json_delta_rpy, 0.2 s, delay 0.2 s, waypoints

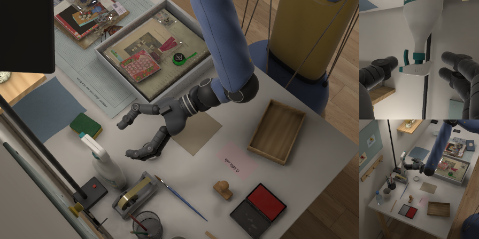R 911 60 233, 87 -36 -34, 38 92 -1, 72, tips 0 -47 176, 15 47 178, -15 47 178. Camera 1109 531 1317, -28 -34 -90, -72 70 -4

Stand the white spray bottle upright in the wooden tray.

{"arm": {"position": {"x": 32.5, "y": -10.6, "z": -21.8}, "rotation": {"roll": 0.4, "pitch": 0.7, "yaw": 0.2}, "grip": 0.40, "thumb": {"thumb_x": 0.0, "thumb_y": 5.0, "thumb_z": 0.0}, "index": {"index_x": 0.0, "index_y": -5.0, "index_z": 0.0}, "middle": {"middle_x": 0.0, "middle_y": -5.0, "middle_z": 0.0}}}
